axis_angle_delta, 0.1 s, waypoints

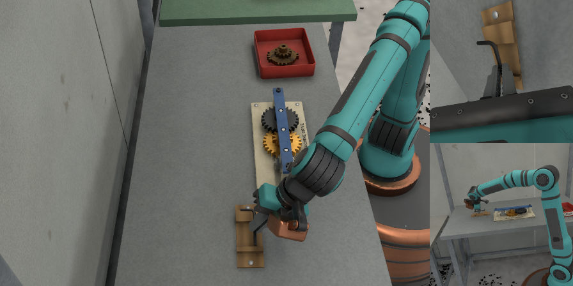R 487 595 48, 51 8 -86, -85 -11 -52, 5. Camera 469 1198 971, 11 -67 -73, -99 -13 -4

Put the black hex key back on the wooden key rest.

position: 0.0 -0.1 -1.2; rotation: 0.51 0.63 -0.58 0.1; gripper: 0.0
